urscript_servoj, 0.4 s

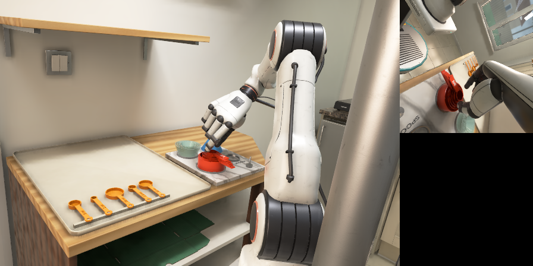R joints 54 24 87 -5 121 152, 466 -313 983, 42 11 -90, -17 99 4, 27, tips 21 33 177, 22 101 179, 9 62 105, -14 57 94, -30 55 84. Torso joints 430. Base. Camera -110 490 1328, 60 -75 -30, -76 -64 9
servoj([0.9450, 0.4143, 1.5105, -0.0905, 2.1201, 2.6526])
rq_move(205)
set_thumb([0.021, 0.033, 0.177])
set_index([0.022, 0.101, 0.179])
set_middle([0.009, 0.062, 0.105])
set_ring([-0.014, 0.057, 0.094])
set_little([-0.030, 0.055, 0.084])
set_torso([0.430])
set_base([0.000, 0.000, 0.0000])

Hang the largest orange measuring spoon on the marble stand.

servoj([0.9305, 0.3762, 1.5003, -0.1078, 2.1678, 2.6644])
rq_move(206)
set_index([0.022, 0.100, 0.178])
set_middle([0.008, 0.061, 0.105])
